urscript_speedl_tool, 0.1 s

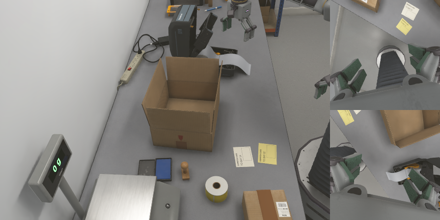R 235 695 1152, 0 100 0, -62 0 79, 112. L 469 702 694, 0 100 0, -62 0 79, 112. Camera 1070, -7 69 72, 99 11 0

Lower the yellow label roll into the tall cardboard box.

speedl(in_tool([0.140, -0.109, -0.005, 0.05, 0.12, 0.00]), a=5) # right
rq_move(0) # right
speedl(in_tool([0.004, 0.000, 0.002, 0.00, 0.00, 0.00]), a=5) # left
rq_move(0) # left
